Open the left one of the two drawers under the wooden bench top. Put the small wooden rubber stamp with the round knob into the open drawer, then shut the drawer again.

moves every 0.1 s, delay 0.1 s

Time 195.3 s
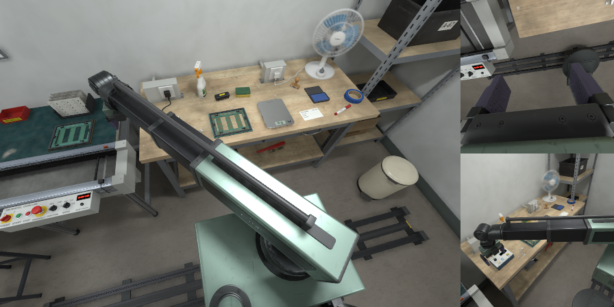C558 R398649377500600500597500524094e417600362

hold
B500497500
B500489500
B500478500
B500467500
B500457500
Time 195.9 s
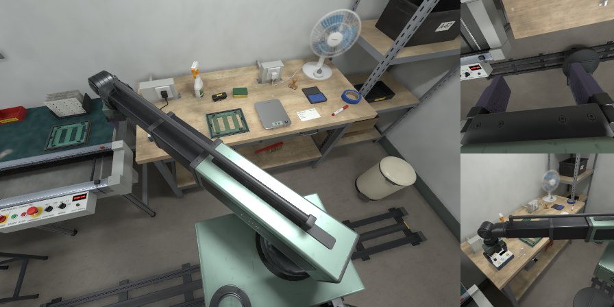C558 R398649377500600500597500524094e416600361

B500450500
B500444500
B500439500
B500435500
B500434500
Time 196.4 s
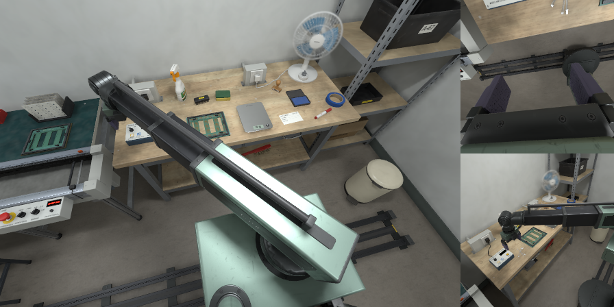C558 R398649377500600500597500524094e414600361

B500436500
B500439500
B500444500
B500450500
B500458500
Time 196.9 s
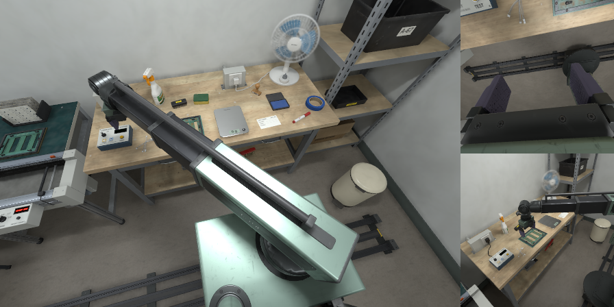C558 R398649377500600500597500524094e414600361

B500466500
B500476500
B500487500
hold
hold
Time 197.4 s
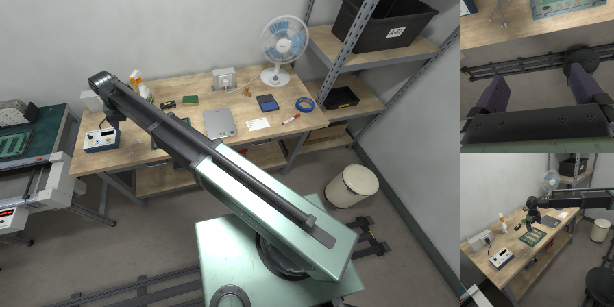C558 R398649377500600500597500524094e417600362

hold
hold
hold
hold
R504500499503497498500
R508500498506494497497
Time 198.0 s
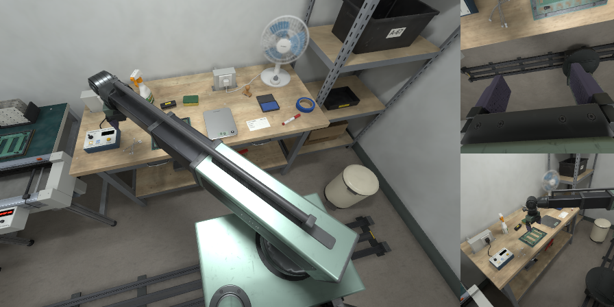C558 R398649377500600501597499524094e417600362

R512499498508492495500
R514498500511490493493
R514496501512488492500
R513495502512488492497
R511494503512489493500
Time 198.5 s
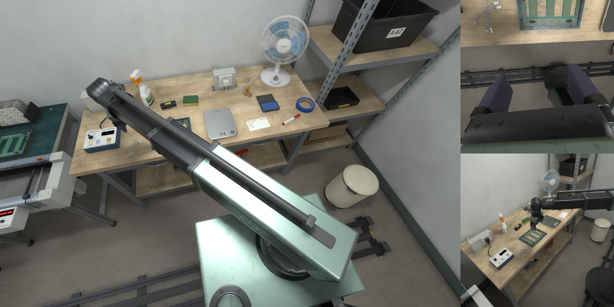C558 R405648377510597520590482540084e420600353

R510493503512488493497
R509491504512488493500
R508490504512489493497
R506489504512489492500
R504488504512488492496
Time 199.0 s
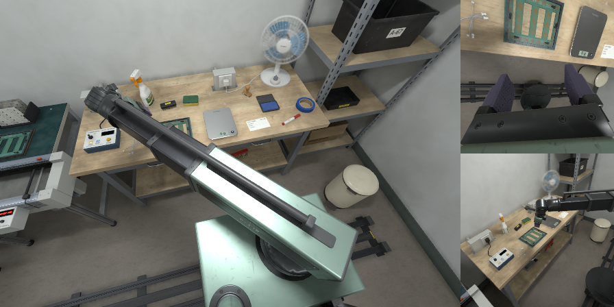C558 R410643379515588545575460552078e423600344

R503487504512488493500
R502486504512488493497
R501485502512488493500
R500484501512488493497
R499484501512489493500
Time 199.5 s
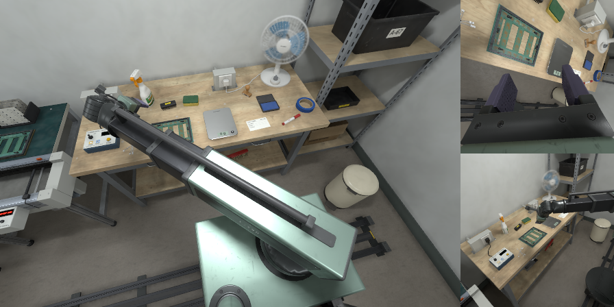C558 R411636381514573567555438556068e425600336

R497483500513489493496
R495483499513488492500
R495482497512488492497
R494482496512488493500
R493481494512488493497
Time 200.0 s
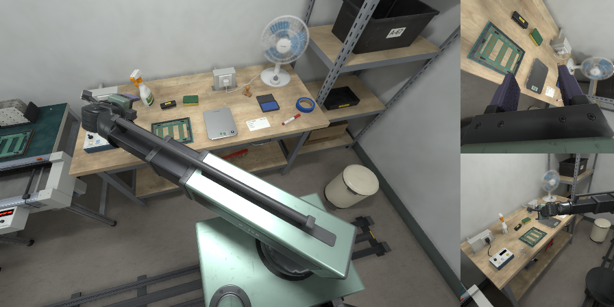C558 R409626380506553584532419549061e428600328

R492481492512488493500
R491481491512488493497
R491481489512488493500
R490482486512489493496
R489482483512489493500
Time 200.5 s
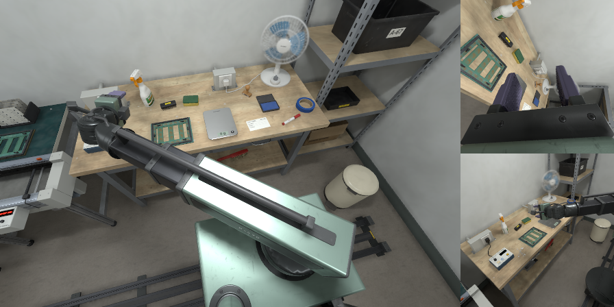C558 R404616375491533594510406534051e431600319

R489482482512488493497
R492485484510490495500
R494490487507493497500
R496495493
R499498498501499499500
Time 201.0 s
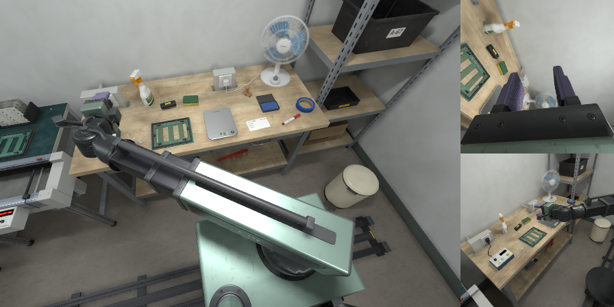C558 R399609367477518596496402517048e434600310

hold
hold
hold
R500502501
R500505500e500505500
R500508500e500508500
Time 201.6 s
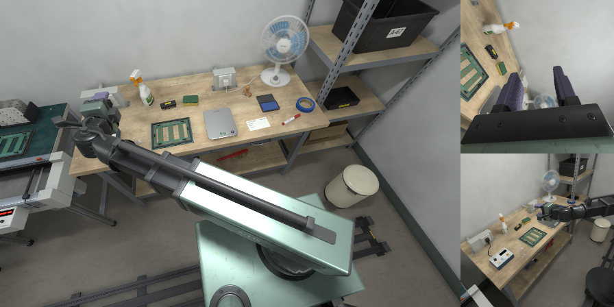C558 R399609367477518596495402517048e434600310

R500511500e500511500
R500514500e500515500
R500518500e500518500
R500521500e500520500
R500523500e500521500
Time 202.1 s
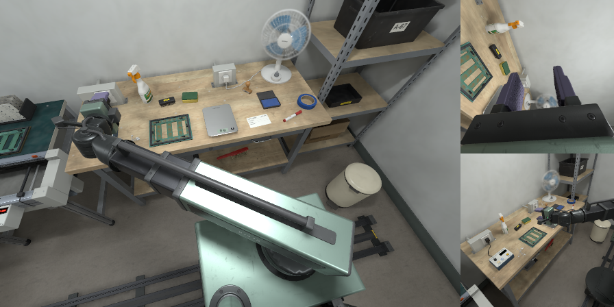C558 R399609367477518596496402517048e434599310

R500526500e500521500
R500527500e500521501
R500525500e500521500
R500524500e500521500
R500525500e500521500
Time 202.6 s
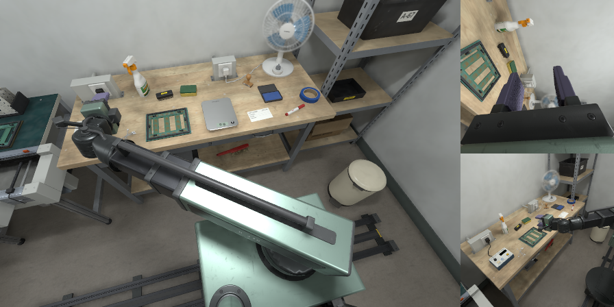C558 R399609367477519595495402518048e434599310

R500524500e500521500
R500525500e500521500
R500525500e500521500
R500524500e500521500
R500524500e500521500
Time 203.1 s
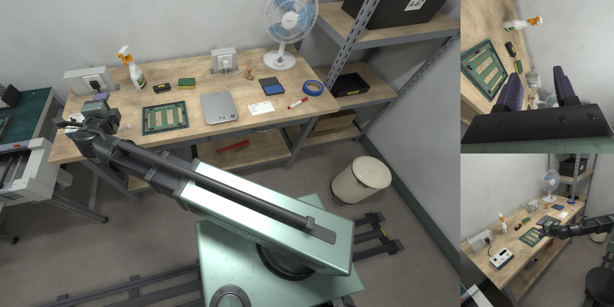C558 R399610367477519595495402519048e434599310

R500525500e500521500
R500525500e500521500
R500525500e500521500
R500524500e500521500
R500524500e500521500
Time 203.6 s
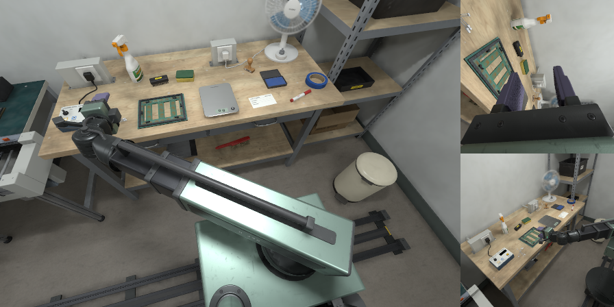C558 R399610367477519595495402519048e434599310

R500525500e500521500
R500525500e500521500
R500525500e500521500
R500523500e500521500
R500523500e500521500
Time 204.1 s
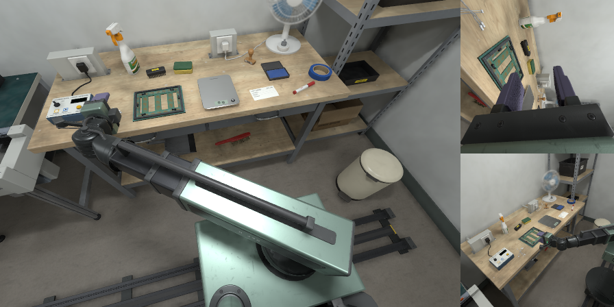C558 R399610367477519595495402519048e434599310

R500524500e500521500
R500526500e500521500
R500525500e500521500
R500523500e500521500
R500524500e500521500
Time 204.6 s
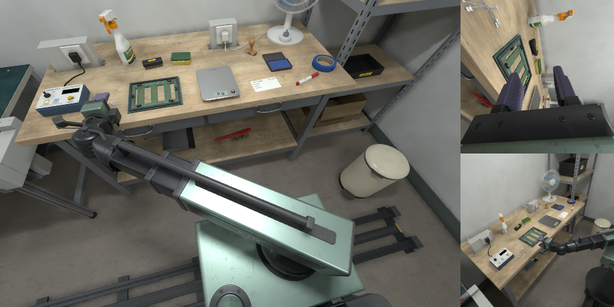C558 R399609367477519595495402519048e434599310

R500525500e500521500
R500524500e500521500
R500524500e500521500
R500525500e500521500
R500525500e500521500
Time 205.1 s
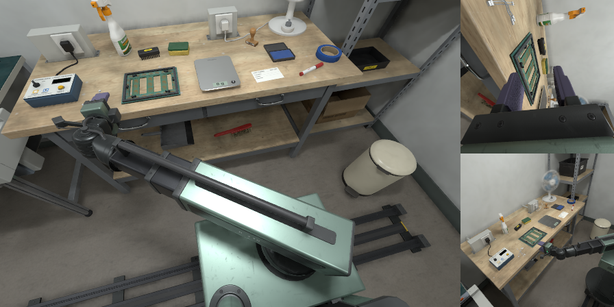C558 R399609367477519595495402519048e434599310

R500524500e500521500
R500523500e500521500
R500521500e500521500
R500518500e500521500
R500514500e500516500
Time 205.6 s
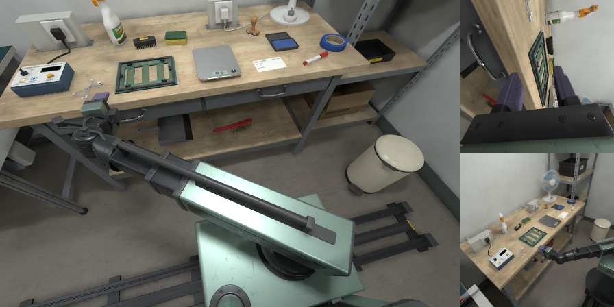C558 R399609367477518596495402517048e434599310

R500510500e500510500
R500506500e500506500
R500503500e500503500
hold
hold
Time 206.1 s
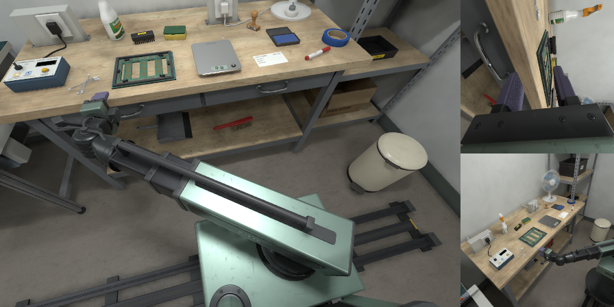C558 R399609367477518596496402517048e434600310

hold
R500504500e500505500
R500511500e500512500
R500519500e500518500
R500524500e500521500
R500528500e500522501
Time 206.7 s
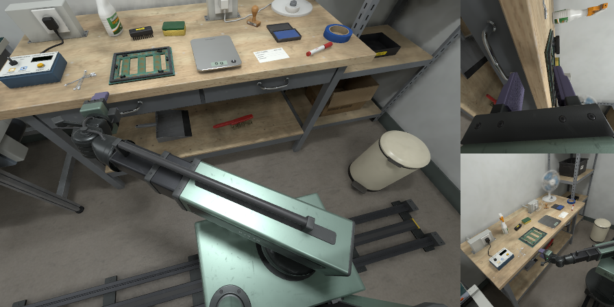C558 R399609367477518596495402517048e434599310

R500527500e500521501
R500525500e500521500
R500525500e500521500
R500524500e500521500
R500524500e500521500
